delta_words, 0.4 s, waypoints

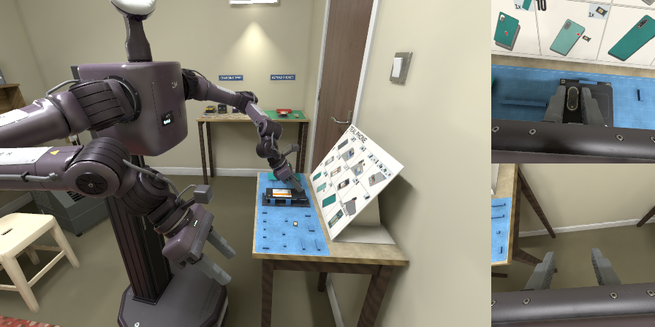R -44 369 331, 64 77 -6, -10 0 -99, 50. L 207 484 816, 63 77 -5, -8 0 -100, 21. Base. Camera 535, -1 42 91, 100 2 0

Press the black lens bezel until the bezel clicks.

R right 0 L right 1 up 8 close 21 B500500500
